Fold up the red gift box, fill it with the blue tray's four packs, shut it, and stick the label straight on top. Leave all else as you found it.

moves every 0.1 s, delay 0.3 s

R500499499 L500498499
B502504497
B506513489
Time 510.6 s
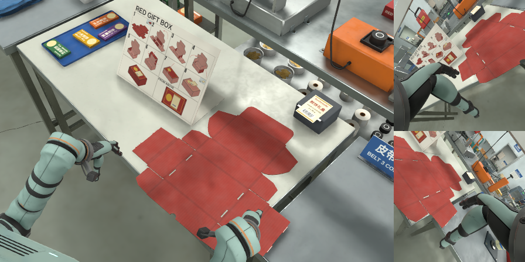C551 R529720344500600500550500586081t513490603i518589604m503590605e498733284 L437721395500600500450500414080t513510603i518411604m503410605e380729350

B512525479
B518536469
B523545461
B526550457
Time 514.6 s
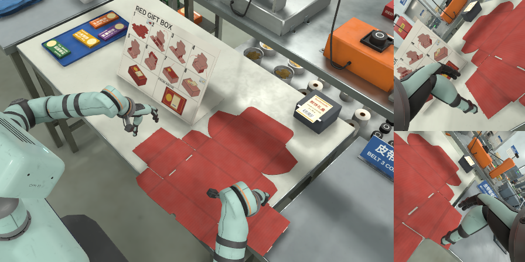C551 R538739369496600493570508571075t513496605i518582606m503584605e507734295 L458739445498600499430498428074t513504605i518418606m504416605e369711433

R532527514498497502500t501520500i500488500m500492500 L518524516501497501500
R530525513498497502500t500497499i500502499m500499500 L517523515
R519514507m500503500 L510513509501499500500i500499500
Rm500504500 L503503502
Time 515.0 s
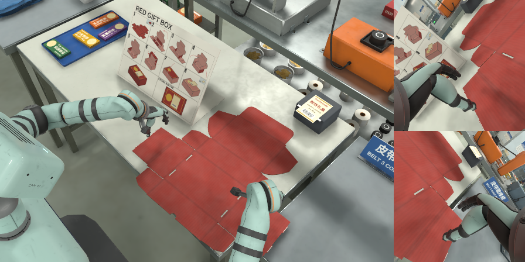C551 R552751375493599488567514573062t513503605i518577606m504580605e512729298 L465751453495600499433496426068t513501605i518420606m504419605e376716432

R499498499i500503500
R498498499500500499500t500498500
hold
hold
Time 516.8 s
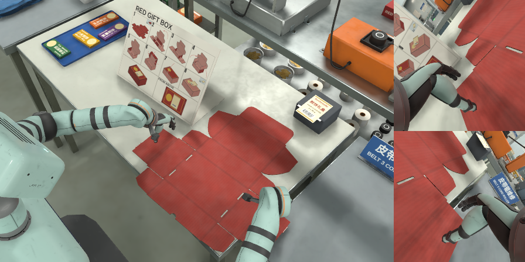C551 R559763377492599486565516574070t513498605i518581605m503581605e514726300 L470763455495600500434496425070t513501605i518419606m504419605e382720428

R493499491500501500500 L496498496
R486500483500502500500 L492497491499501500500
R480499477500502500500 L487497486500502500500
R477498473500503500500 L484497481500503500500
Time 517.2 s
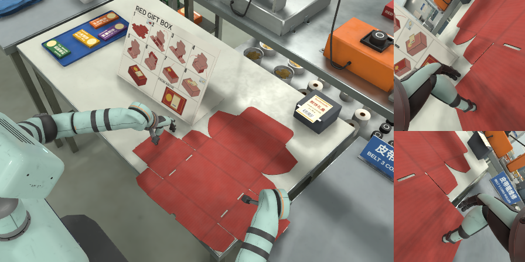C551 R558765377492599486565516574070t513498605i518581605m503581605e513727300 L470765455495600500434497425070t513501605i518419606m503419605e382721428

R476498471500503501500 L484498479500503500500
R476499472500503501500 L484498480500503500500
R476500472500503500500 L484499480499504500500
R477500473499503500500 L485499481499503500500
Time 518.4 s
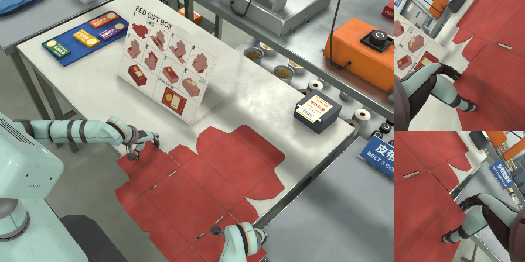C551 R537765352491599487572516568070t513498605i518581605m503581605e499740276 L456764438495600500427497432069t513501605i518419606m503419605e366723425

Li500500499
L499500499
hold
Lm500501500
Li500500501
hold
R501494502502498500500t500505500i500495500m500494500 L501495499t500506500i500495501m500496501
R503486505505495499500t500511500i500489500m500489500 L504488499t500509498i500493499m500490500
R504485507507492499500t500512500i500489500m500488500 L508487494i500492498m500491500
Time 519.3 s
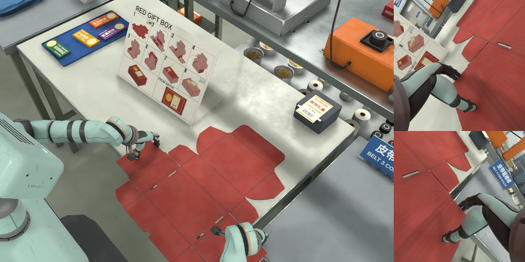C551 R537765352491599487572516568070t513498605i518581605m503581605e499740276 L456764438495600500427497432070t513501605i518419605m504419605e366723424

R504491507510489499500t500510500i500490500m500495500 L512492484500500499500t500504499i500496499m500496500
R503496507512487498500t500504500i500496500m500495500 L514496477
R502498506512487498500t500503500i500497500 L514498475
R502498506512487498500t500507499i500495499 L515498475501500500500
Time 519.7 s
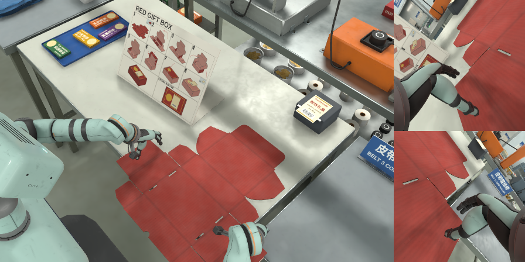C551 R539761355493600494565509575049t513508605i518570605m504570605e501739275 L458761436495600500427496432080t513509603i518411604m503410605e368723425

R502498506512488498500t500501500i500499500 L515499475
R502498506512488498500t500507499i500495499m500496499 L514499475500500499500e518508493
R502497507513487498500t500498500i500502500m500499500 L513499475
R502497507513487498500i500502500 L514499475
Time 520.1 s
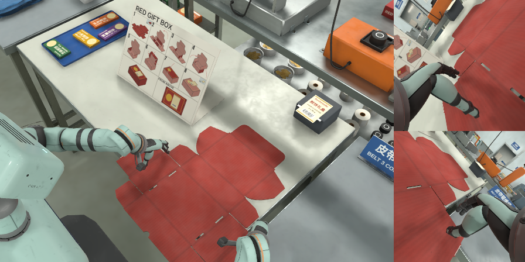C551 R540760358495599511549493587038t513514604i518564605m504566605e502738270 L465760426496600501427497432080t513511603i518411604m503410606e376728422

R502498506512487498500 L514499475501501499500
R502499506512487498500m500501500 L514499475
R502498507512487498500 L514499475
R503498507512487498500 L513499475
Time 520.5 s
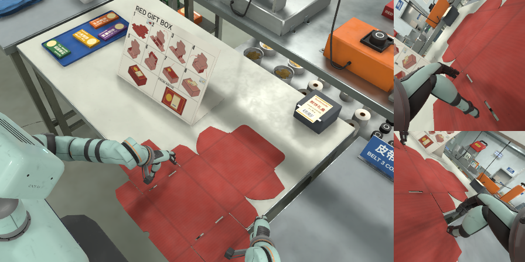C551 R541760362494596528531475592038t513514604i518565605m504565605e502737266 L472761415496600501427498432080t513511603i518411604m503410606e384732418

R503498507512487498500 L513499476e519505487
R502498507511488498500 L514500476e519503488
R502498507511488498500 L514499475500500499500e519504486
R502498508512487498500 L513499475e518504485
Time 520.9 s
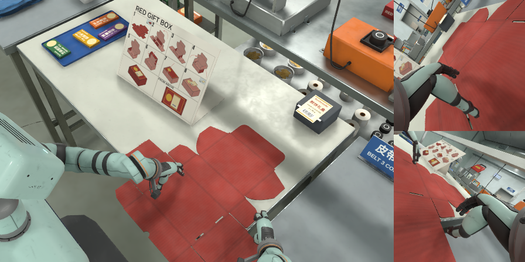C551 R543759366490590543512458590040t513513604i518566605m504566605e504736267 L478761404497600502426499432080t513511603i518411604m503410606e392736411

R502498508512487498500 L513499475501500499500
R502498508512487498500 L514499475
R502498508512487498500 L513499476
R502498508512487497500 L513499476
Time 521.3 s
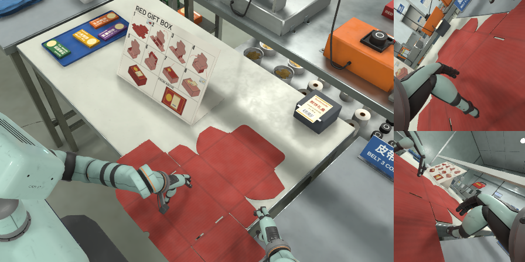C551 R544759369483582554496444583040t513513604i518566605m504566605e505737273 L484761394497600502427500432080t513511603i518411604m503410606e401738405

R503497508512487497500 L514499476500501499500e518498487
R502497506509490498500 L510498481e514497492
L503498491
R498498501
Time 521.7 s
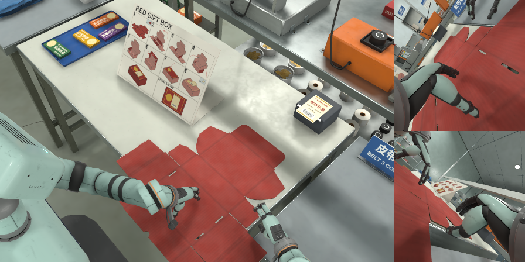C551 R545759373473570566477429566040t513513604i518566605m504566605e508734284 L491761382498600503427501432080t513511603i518411604m503410606e409739396

hold
hold
hold
hold
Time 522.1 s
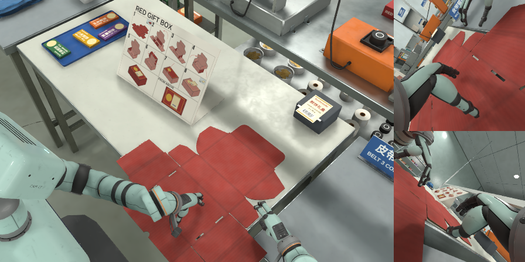C551 R546758375469567568472425560040t513513604i518566605m504566605e511731291 L493761378499600503426501433080t513511603i518411604m503410606e412738394

L499499501
hold
hold
R497498499 L498504500
R496498498 L497510499501500499500
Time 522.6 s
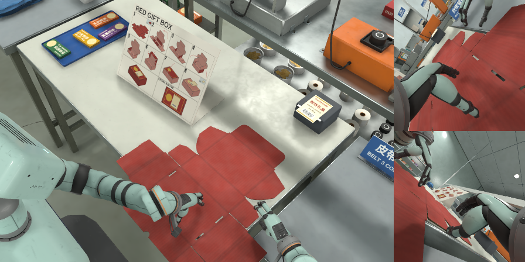C551 R546758375469567568472426561040t513513604i518566605m504566605e511731291 L493761379499600503426501433080t513511603i518411604m503410606e412738394

R497499499 L496506498503500497500
R498500501 L496500498505500494500
R497500502 L497498498506500493500
R497500501 L497498498507500493500
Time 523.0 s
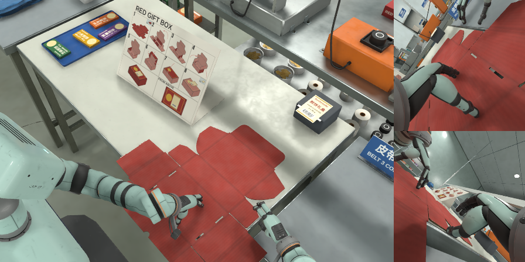C551 R545758374469567568472426561040t513513604i518566605m504566605e511732290 L493764379499600504426502433080t513511603i518411604m503410606e411738395

R498500501 L497498499507500492500
R497500502 L497498499506500493500
R493500506 L498499499504500496500
R489499511 L498500500502500498500
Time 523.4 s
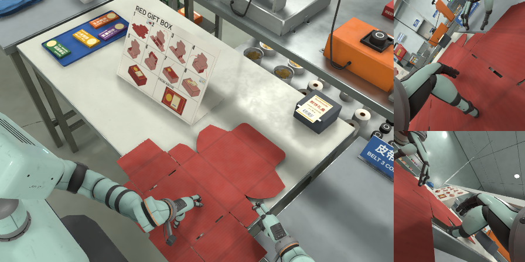C551 R545759375469567568472426561040t513513604i518566605m504566605e510732290 L492763378510599514427517434080t513511603i518411604m503410606e409739396

R487498513
R487498513 L499501500499500500500
R491497508 L500502501496500504500e504497501
R496494503499499500500 L501504502492500509500
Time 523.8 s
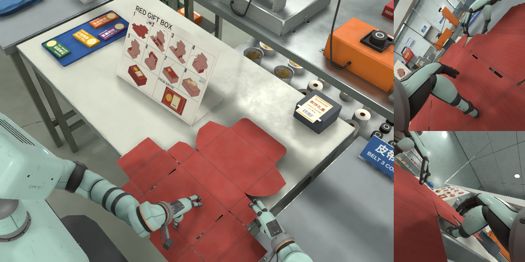C551 R542760377469567568472426561040t513513604i518566605m504566605e509733291 L492763378515597518428523435080t512511603i518411604m503410606e408739396

R499494500 L501505502491500511500
R498493501498498499500 L501506502491500510500
R494485507493497496500 L500505501494500506500
R489479512487495493500t500501500 Lt501499500
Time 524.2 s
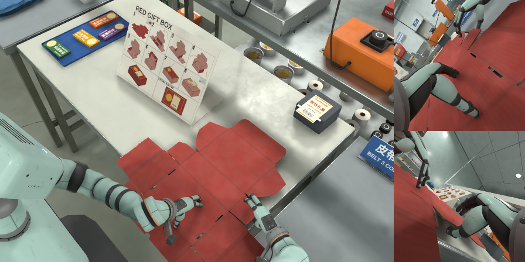C551 R539759381469568567472426561041t513512604i518566605m504566605e508734293 L492764378506599510427511433080t512511603i518411604m503410605e409739396

R486479516485495492500
R484483519485494492500t500502500
R482488520485494491500t500503500 Lt502500500m501502501
R481492520486494491500 L499504501
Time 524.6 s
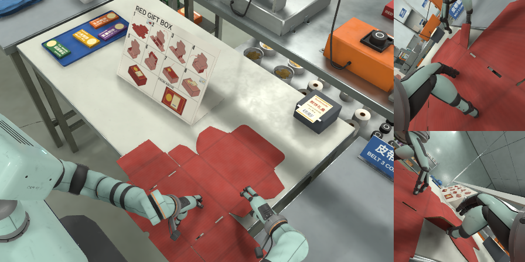C551 R536753384470578555463437569042t512511604i518566605m504566605e511731292 L493765378500600504426502433080t512510603i518411604m503409605e411739394

R480497520486494491500t500503500 Lt502499501
R480502520486494490500t500503500
R480507520486495490500
R480513520486495490500t501503500
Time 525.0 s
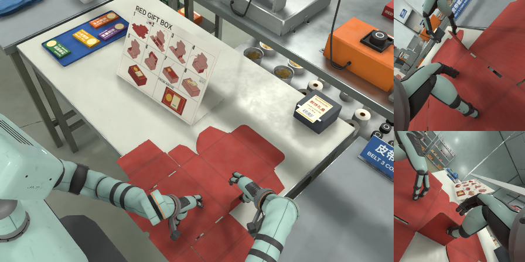C551 R528750392478591534450460576041t512512604i518566605m504566605e516725297 L493765378500600504426503433080t513511603i518411604m503410605e411739394

R481521519487496490500 Lt501498500
R484524516488498490500
R491515510493499494500 Lm501502502
R497504503498500498500
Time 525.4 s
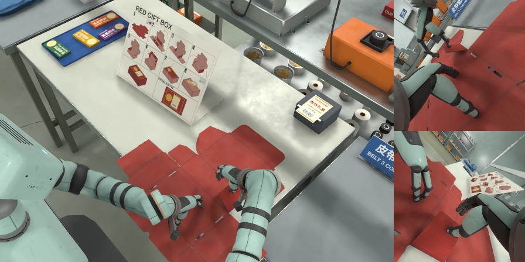C551 R521755400491599512439485578040t512513604i518566605m504566605e517719309 L493765378500600504426503433080t513511603i518411604m503410605e411739394

Lt501497501
Lt501497501
Rt500500501 Lt501496501
Rt500499500 Lt501495501
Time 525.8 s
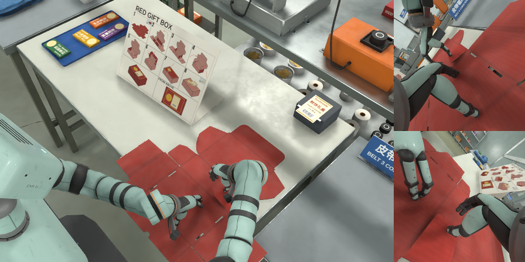C551 R517761403498600503438497578038t513515604i518566605m504566605e514717317 L493765378500600504426503433080t513511603i518411604m504410605e411739394

Lt501495501m500503501
Rt500503500i500499500m500498500 Lt501495501
R504495497499500500500t500505500i500495500m500495500 Lt501496500
R509490493499500499500m500495500 Lt501497500
R512489491499500499500t499505500i500496500m500495500
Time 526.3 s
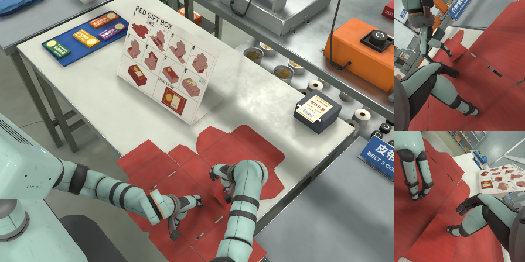C551 R517761403498600503438496578038t513515605i518566605m504566605e514717316 L492765378500600504426503433080t513509603i518411604m504410605e410739394

R513490490498500499500t499504500i500496500m500495500
R512491491t500504500i500496500m500495500
R512493491t500505500i500496500m500495500 Lm500504501
R512495491i500496500m500495500
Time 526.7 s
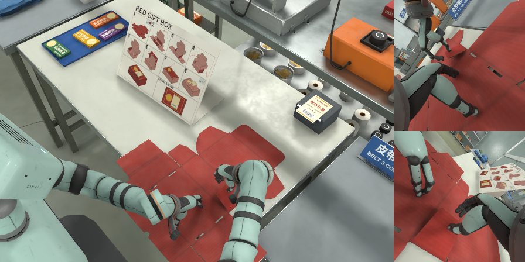C551 R522757400499600501438498578027t513520605i518561605m504560605e516716315 L493765378500600504426503433080t513509603i518411604m503410605e411739394

R512497490t500505500i500496500m500495500
R510499491t500505500i500496500m500495500
R509499492t500505500i500496500m500495500 Lm500504502
R508500493t500505500i500496500m500495500
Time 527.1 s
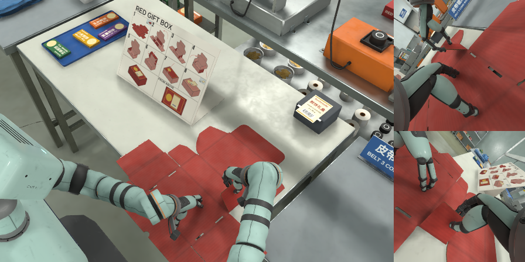C551 R527755396500600501438499578016t513525605i518556605m504553605e519714312 L493765378500600504426502433080t513509603i518411604m503410605e411739394

R507502495t500505500i500496500m500495500
R505503496t500506500i500495500m500495500 Lt501497500
R504502497t500501500i500495500m500497500
R504503497i500495500m500500499 Lm500505501
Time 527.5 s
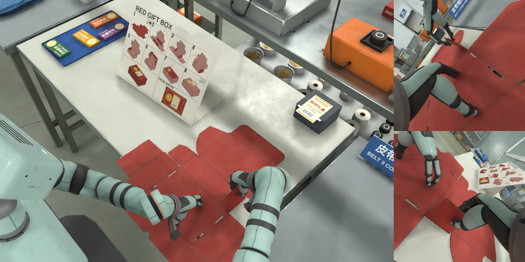C551 R531755393499600501438499578005t513531605i518551605m504547605e521714309 L493765378500600504426503433080t513509603i518411604m503410605e411739394

R504504496i500495500
R504503496t500512496i500495498m500495498 Lt500497501m501505501
R503502497500500499500t502523491i499489495m500492497
R499497495504500495500t504532483i498483490m501489495 Lm501505502
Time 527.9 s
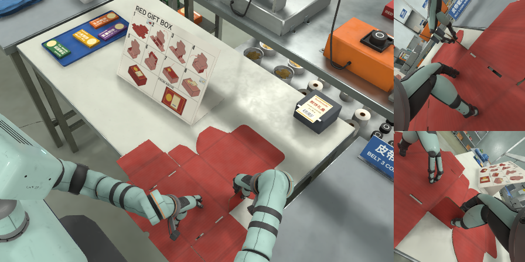C551 R533757391499600501437499578001t513532605i518545606m504546606e521714309 L493765378500600504426503433080t513509602i518411604m503409605e411739394

R494491492508500490500t504531483m501488494
R489487490511500488500
R487487488512500487500
R486488487512500487500
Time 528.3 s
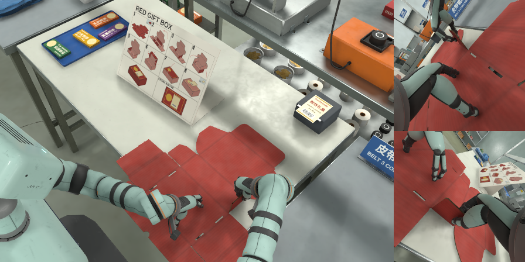C551 R534757389505600505437499578000t513535605i518544605m505545606e521715306 L493765378500600504426503433080t513509602i518411604m504410605e411739394

R484490487512500488500 Lm499502501
R483492487512500488500
R483494487512500487500 Lm499499500
R482498486512499487500 Lt501498500m498497500
